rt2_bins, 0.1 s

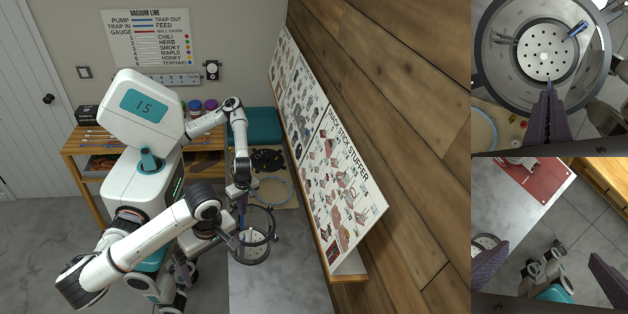R 359 -338 1294, 0 0 -100, -72 -70 0, 128. L 391 54 1031, 1 0 -100, -76 -65 0, 3. Base. Camera 481 -702 1997, -11 75 -66, 99 15 -1

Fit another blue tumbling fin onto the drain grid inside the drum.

0 128 128 128 128 128 128 0 128 127 122 128 128 128 255 128 128 128
